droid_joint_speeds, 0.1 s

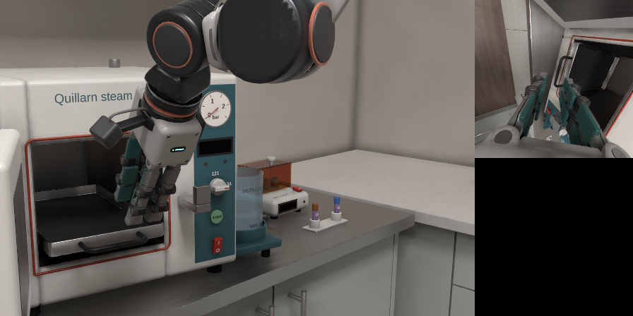R joints 75 20 145 -17 59 -59, 123 -587 200, -11 -56 -82, -16 -81 57, 30. Torso joints 234. Camera 548 23 398, -69 -70 -19, -71 70 0

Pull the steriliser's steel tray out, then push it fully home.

[0.04, 0.24, 0.13, 0.02, -0.01, -0.04, 0.75, 0.000]
